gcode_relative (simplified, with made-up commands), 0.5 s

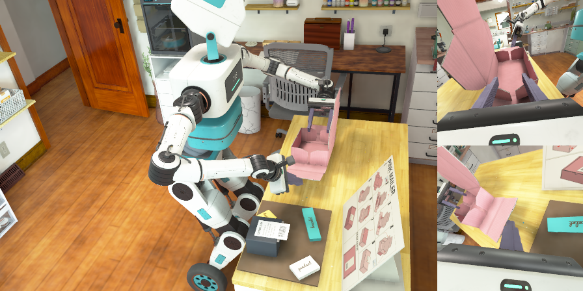R 429 -219 849, 38 61 -69, 28 -79 -55, 0. L 449 133 854, 1 -97 -24, -100 0 -1, 67. Base. Camera 641 -1372 1846, -33 75 -57, 94 33 -11

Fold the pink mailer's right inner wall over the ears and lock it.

T1 G91 G1 X0.6 Y40.2 Z30.3 A1.7 B0.0 C1.0 S0.4
T2 G91 G1 X-0.4 Y-10.5 Z0.3 A0.0 B0.0 C0.0 S65.4
